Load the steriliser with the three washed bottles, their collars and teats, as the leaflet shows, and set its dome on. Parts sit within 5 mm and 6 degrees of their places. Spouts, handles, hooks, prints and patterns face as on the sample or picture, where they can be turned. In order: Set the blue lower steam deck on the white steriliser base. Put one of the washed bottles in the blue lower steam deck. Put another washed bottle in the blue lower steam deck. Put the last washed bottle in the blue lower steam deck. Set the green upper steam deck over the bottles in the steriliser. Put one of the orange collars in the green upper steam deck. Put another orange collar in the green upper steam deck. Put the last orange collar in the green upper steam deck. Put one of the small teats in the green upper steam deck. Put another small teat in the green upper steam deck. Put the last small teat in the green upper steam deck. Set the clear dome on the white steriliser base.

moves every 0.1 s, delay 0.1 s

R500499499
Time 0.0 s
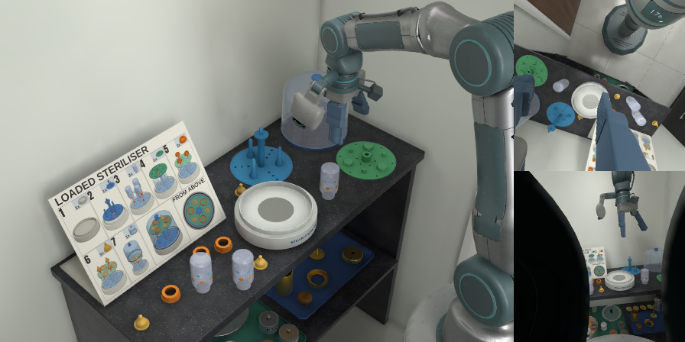C541 R539737547500600499440499420090e585637472

B502497500
B507488500
B514476500
R502500502 B521465500
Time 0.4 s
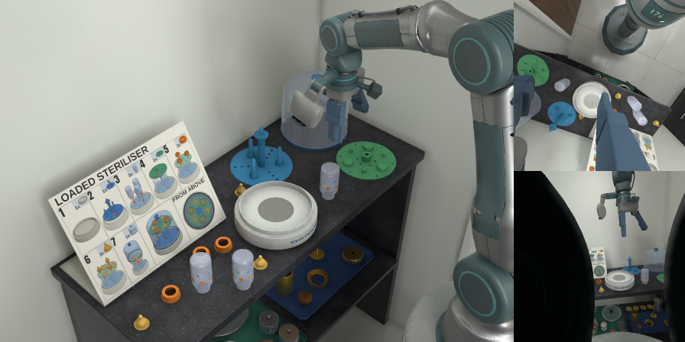C541 R539737552500600500440500420090e586637478

B526456500
B530450501
B532447501
B532447500
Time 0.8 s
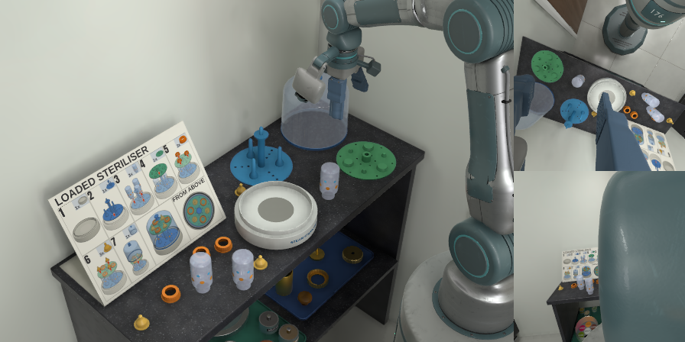C541 R541737573500600499440499420090e588637496

B529451500
B525457500
B520465500
B515476500
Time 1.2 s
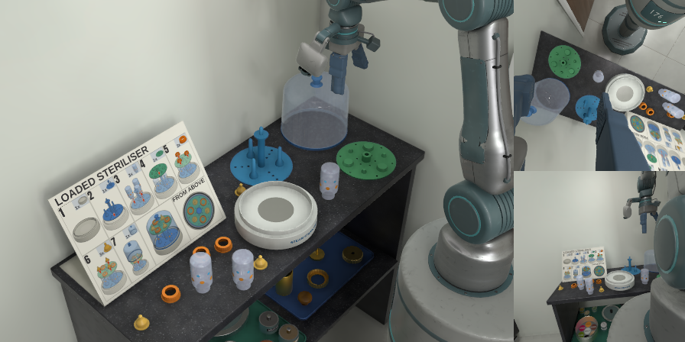C541 R544737597500600499440499420090e591637520

B507488500
hold
hold
hold
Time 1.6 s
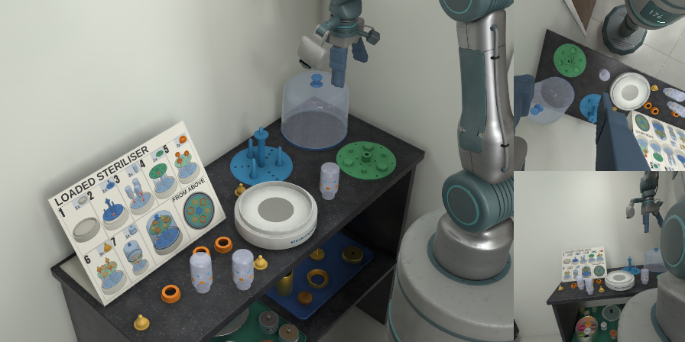C541 R545737602500600499440499420090e592637527

hold
hold
hold
hold
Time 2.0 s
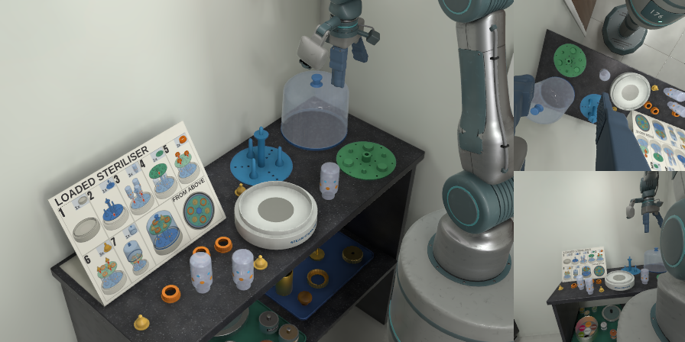C541 R545737602500600499440499420090e591637527

R497492500
R490488503500501500491
R478496508
R467509513500502500476
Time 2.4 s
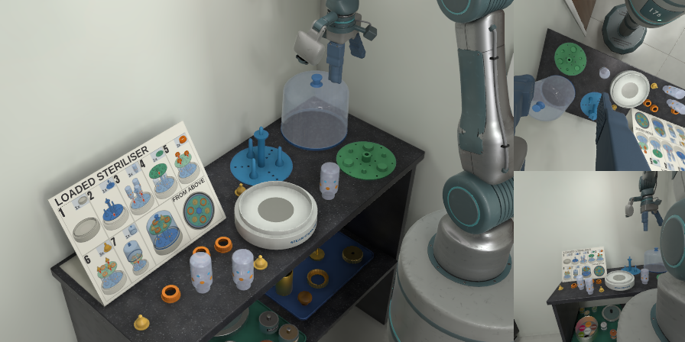C541 R540734604500600499439499421090e589638529

R460522516
R459530516501502500486
R460534515501502501500
R461535515501502501500
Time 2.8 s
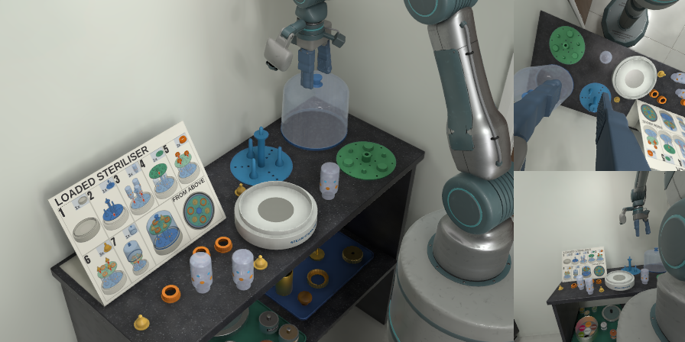C541 R525745610501600499437500422060e580644539

R463536515501502501500
R463538514501502501500
R464539514501502501500
R465539514501502501500
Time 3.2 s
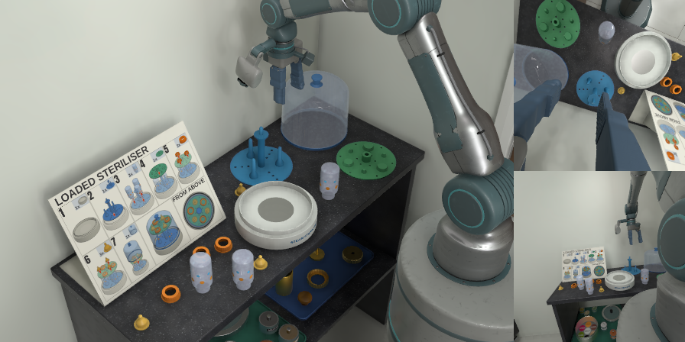C541 R506763618501600499435500424060e563659553

R468540513
R473540511501501501500
R482532507501501501500
R491522503
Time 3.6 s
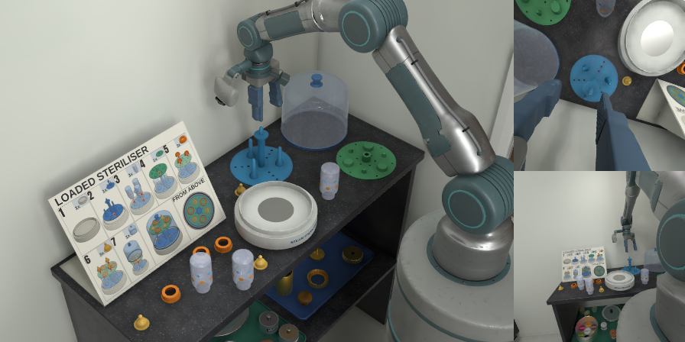C541 R495780623501600499433500426060e553672560

R498511500
R500504499
hold
hold
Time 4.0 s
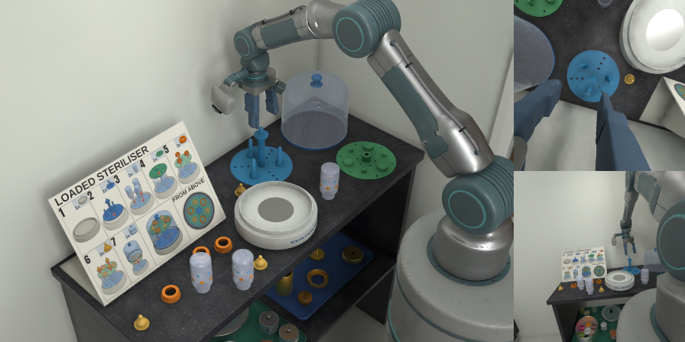C541 R494784623500600500433500426060e552674561

R501499499
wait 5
R501497498
hold
hold
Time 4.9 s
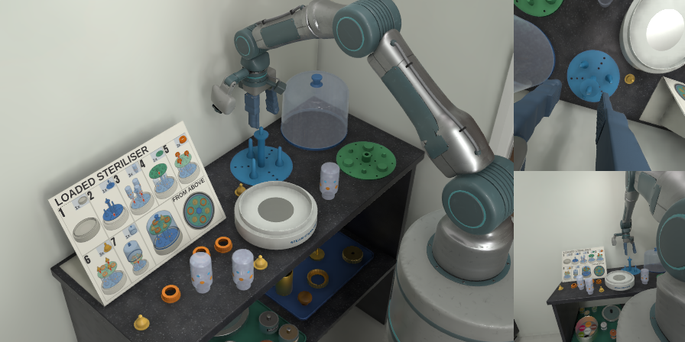C541 R494783623500600500433500426060e552674561

hold
R501508498
R501518497
R501529497
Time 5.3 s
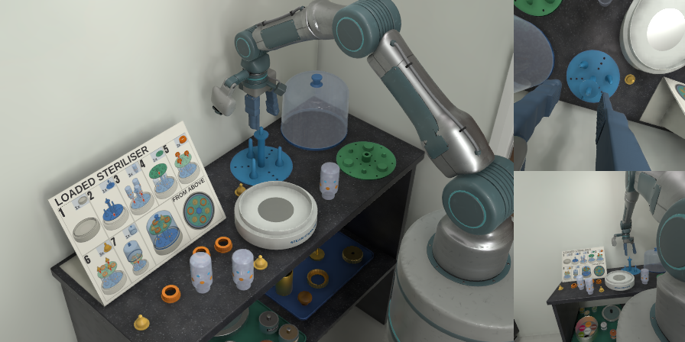C541 R494787623500600500433500426060e551675562

R500533498500501501500
R501529499
R501519499
R501509499
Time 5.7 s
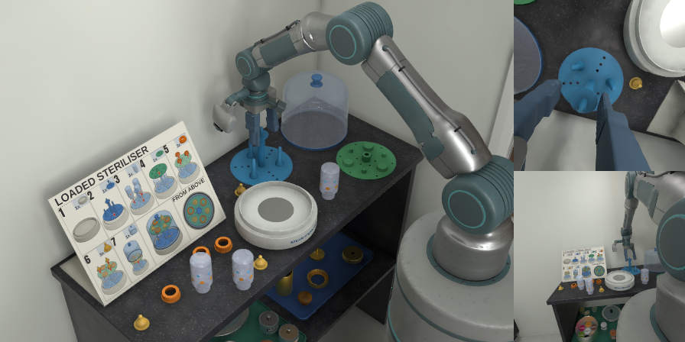C541 R494799623500600500432500426060e549680564

R502503500500500500472
hold
hold
R501498499
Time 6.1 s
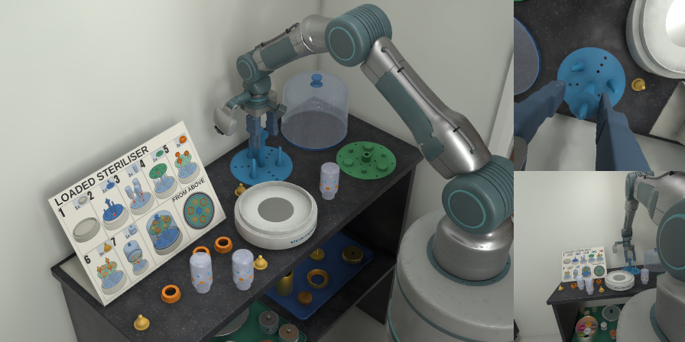C541 R495801623500600499432499426037e549681565

hold
hold
R500499499500500500494
hold
hold
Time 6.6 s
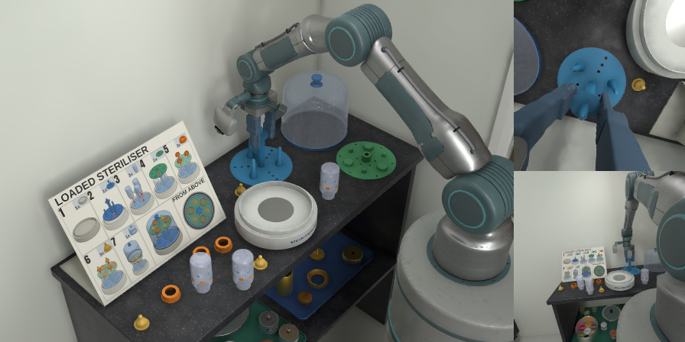C541 R495801623500600499432499426037e549682565

hold
R501490498
R501480497
R502467492501499500500
R503459485500498500500
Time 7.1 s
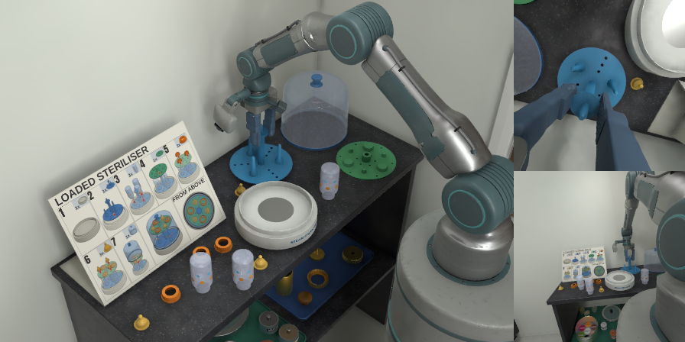C541 R495796622500600500432499426037e551677563

R505457474500497500500
R507462465500496499500
R508472456500496499500
R508481451499495499500
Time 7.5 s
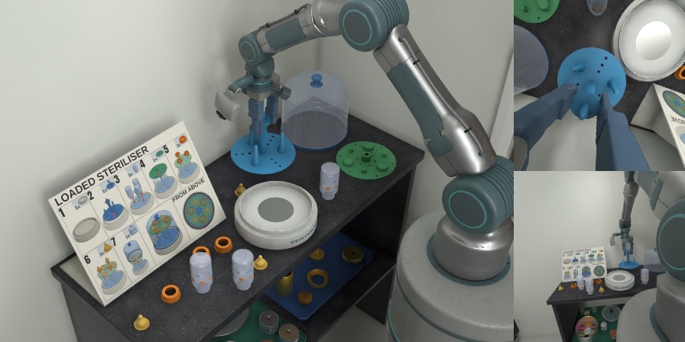C541 R497779611500600501436500423037e556662551

R509489448499495500500
R510494448499495500500
R510498447500494500500
R509501447500494500500
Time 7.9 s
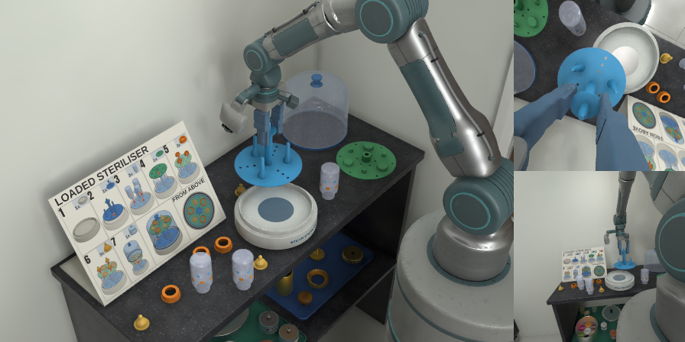C541 R501775589500600500442500418037e561652538

R509507450499495499500
R508513457499496499500
R506516471499497500500
R504514485
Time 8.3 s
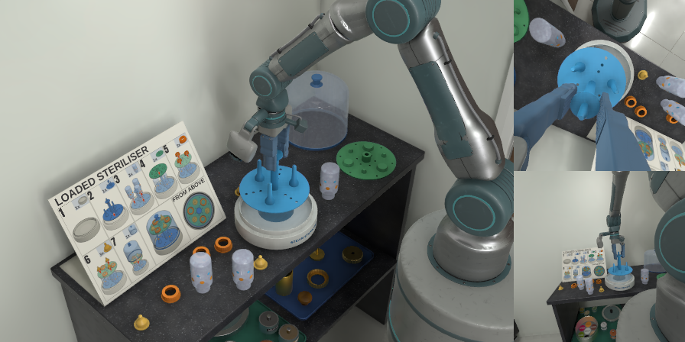C541 R504779569500600501448501414037e562648531

R502509495
hold
R501500499
hold
